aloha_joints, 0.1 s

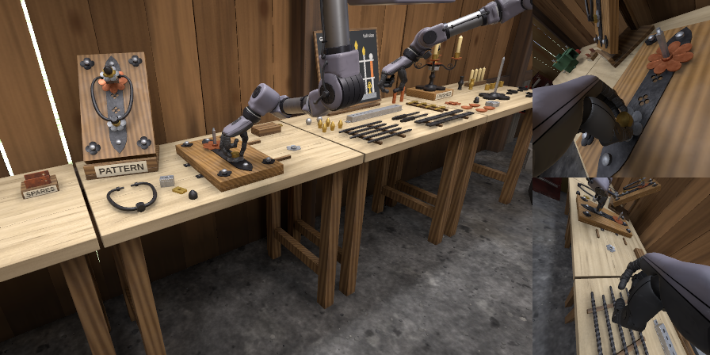R joints -56 63 138 40 -32 -12, 231 -299 1032, 0 0 -100, 62 78 0, 7, tips 15 31 109, 22 61 110, 5 44 74, -11 40 66, -27 37 60. L joints -14 -5 90 -43 -62 75, 353 328 887, 0 2 -100, -48 -88 -2, 25, tips 15 -25 125, 22 -66 126, 5 -65 126, -11 -40 66, -27 -38 59. Torso joints 663. Base. Camera -668 814 1323, 77 -46 -43, -52 -85 -3
[-0.243, -0.088, 1.571, -0.756, -1.078, 1.314, 0.26, 0.015, -0.025, 0.125, 0.022, -0.066, 0.126, 0.005, -0.065, 0.126, -0.011, -0.040, 0.066, -0.027, -0.038, 0.059, -0.975, 1.098, 2.401, 0.696, -0.551, -0.202, 0.07, 0.015, 0.031, 0.109, 0.022, 0.061, 0.110, 0.005, 0.044, 0.074, -0.011, 0.040, 0.066, -0.027, 0.037, 0.060, 0.663, 0.000, 0.000, 0.000]

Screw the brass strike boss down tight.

[-0.320, -0.024, 1.654, -0.582, -0.879, 0.966, 0.10, 0.016, -0.037, 0.122, 0.022, -0.060, 0.124, 0.005, -0.062, 0.124, -0.011, -0.040, 0.065, -0.027, -0.038, 0.058, -0.976, 1.099, 2.401, 0.695, -0.550, -0.200, 0.07, 0.016, 0.031, 0.108, 0.022, 0.061, 0.109, 0.005, 0.044, 0.074, -0.011, 0.040, 0.066, -0.027, 0.038, 0.059, 0.663, 0.000, 0.000, 0.000]
